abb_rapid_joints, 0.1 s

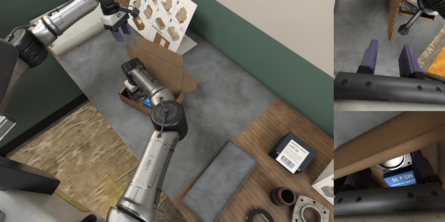R joints 81 -4 -106 58 91 -72 -10, 577 81 34, 0 0 -100, 95 -30 0, 74. L joints 87 24 -71 54 93 -98 -62, 678 187 255, -7 -27 -96, -100 6 5, 40. Torso joints 362. Base. Camera 193 -299 878, 38 23 -90, 48 -88 -2
T_ROB_R: MoveAbsJ [81.5,-3.7,-106.2,57.8,91.0,-72.2,-10.0], vmax, fine, tool0;
T_ROB_R: g_MoveTo 73.9;
T_ROB_L: MoveAbsJ [86.6,23.8,-71.1,54.1,92.7,-97.9,-61.7], vmax, fine, tool0;
T_ROB_L: g_MoveTo 40.0;
Set_torso [362.0];
Set_base [0.0,0.0,0.0];

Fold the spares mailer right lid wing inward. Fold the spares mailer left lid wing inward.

T_ROB_R: MoveAbsJ [86.4,-1.1,-103.4,63.3,92.9,-76.1,-8.3], vmax, fine, tool0;
T_ROB_L: MoveAbsJ [86.6,23.8,-71.1,54.2,92.7,-97.9,-61.6], vmax, fine, tool0;
